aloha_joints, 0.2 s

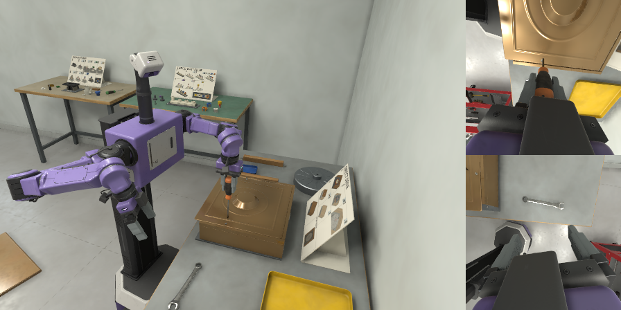R joints 82 110 120 128 -42 -100 26, 377 -408 274, 34 16 -93, 42 -91 0, 94. L joints 91 -3 112 65 -44 -141 -142, 511 -78 266, 1 0 -100, 99 12 0, 30. Torso joints 741. Base. Camera 942 -961 941, -38 80 -47, 89 45 3
[1.589, -0.059, 1.949, 1.127, -0.766, -2.467, -2.470, 0.32, 1.423, 1.928, 2.086, 2.237, -0.726, -1.742, 0.460, 1.00, 0.741, 0.000, 0.000, 0.000]

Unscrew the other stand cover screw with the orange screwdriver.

[1.565, -0.081, 1.987, 1.115, -0.787, -2.506, -2.678, 0.00, 1.423, 1.929, 2.085, 2.237, -0.725, -1.742, 0.459, 1.00, 0.741, 0.000, 0.000, 0.000]
